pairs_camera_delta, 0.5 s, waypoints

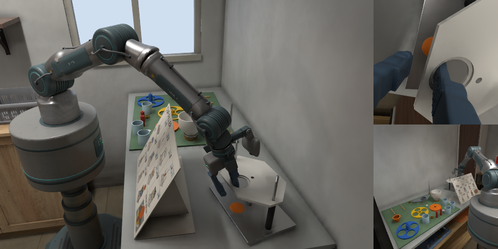R 152 196 895, 31 81 50, 88 -44 16, 34. Base. Camera 733, -1 -87 -49

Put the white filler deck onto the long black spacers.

position x=+3 y=-16 z=-7 rotation rx=-0.1 ry=-2.8 rz=+4.0 grip=+1 | base forward=+0 left=+0 turn_left=+0.0
